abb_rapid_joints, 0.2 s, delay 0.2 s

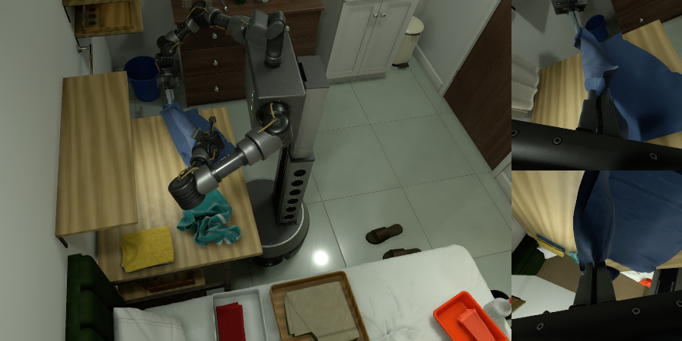R joints 69 57 -102 80 -39 43 -19, 478 -320 909, -7 79 -61, -69 -48 -54, 4. L joints 78 30 -118 139 -6 -48 35, 353 -6 1015, 29 -74 -61, -81 15 -57, 4. Torso joints 837. Base. Camera 330 1163 2429, -12 -55 -82, -99 14 5
T_ROB_R: MoveAbsJ [68.9,57.2,-102.2,80.5,-39.4,43.0,-18.7], vmax, fine, tool0;
T_ROB_R: g_MoveTo 3.6;
T_ROB_L: MoveAbsJ [78.0,29.5,-118.4,138.7,-5.9,-48.4,35.0], vmax, fine, tool0;
T_ROB_L: g_MoveTo 3.8;
Set_torso [837.2];
Set_base [0.0,0.0,0.0];

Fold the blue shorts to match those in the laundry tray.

T_ROB_R: MoveAbsJ [68.3,53.1,-97.8,73.9,-41.0,44.5,-5.8], vmax, fine, tool0;
T_ROB_R: g_MoveTo 1.6;
T_ROB_L: MoveAbsJ [85.6,33.3,-118.9,132.0,-6.2,-39.0,49.2], vmax, fine, tool0;
T_ROB_L: g_MoveTo 0.7;
